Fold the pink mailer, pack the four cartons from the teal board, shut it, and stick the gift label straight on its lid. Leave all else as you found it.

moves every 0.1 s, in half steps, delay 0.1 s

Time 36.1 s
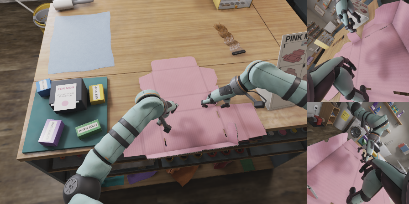C558 R556664349499600500400499499030t513510591i513569592m505537563e634618302 L514676344496600494438493422030t512490591i513431591m505463563e456642271

R498508501 L472496499495464504500
R499508498 L473496501495464504500
R500508497 L473496501497466505500
R500510497 L476496501497466502500
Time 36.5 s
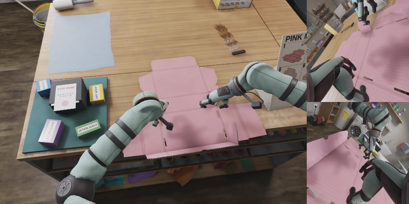C558 R555666349500600500400500500030t513510591i513569592m505537563e633618302 L507676344497599489462489408030t512490591i513431591m505463563e453640270

R498512497 L477496503497464502500
R498514497 L477498503496466501500
R498514497 L478498502494466499500
R499514496 L480496503494466499500
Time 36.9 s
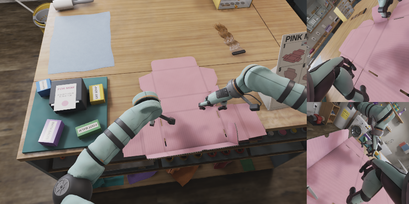C558 R555669349500600500400500500030t513510591i513569592m505537563e632620302 L502676344499599486487486402030t512490591i513431591m505463563e452638270

R500514497 L480498503494464499500
R500516497 L481500502494464499500
R499518498 L481500502494466499500
R499518498 L482498504494466499500
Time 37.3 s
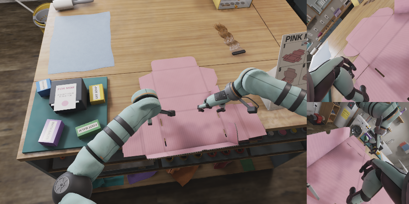C558 R555673349500600500400500500030t513510591i513569592m505537563e632623302 L497676345504598482514481403030t512490591i513431591m505463563e453636271

R500518497e491506502 L484498502494466499500
R499518496 L485500504496466498500
R499518496 L487500505496464498500
R500520497 L487500505494464499500
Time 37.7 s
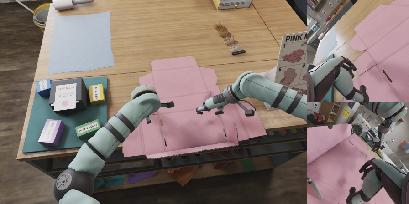C558 R554678349500600500400500500030t513510591i513569592m505537563e631624302 L494676346511597479538477411030t512490591i513431591m505463563e454634273

R502520499 L487502505494466499500
R500522497 L491502507494466499500
R500522497 L492500509496466498500
R500524497 L492502509496466498500
